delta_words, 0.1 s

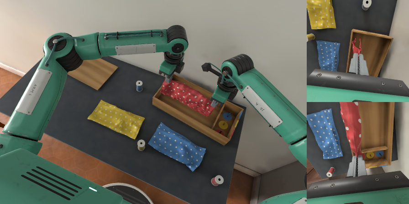R 275 649 394, -1 100 -1, 53 1 85, 3. L 96 645 507, 0 100 0, 54 0 84, 2. Base. Camera 1706, 4 85 52, 100 -5 0

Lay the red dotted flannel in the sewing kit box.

R left 1 down 8 near 2 tipaway 0 open 2 L left 1 down 8 near 3 tipaway 0 close 2 B500500500
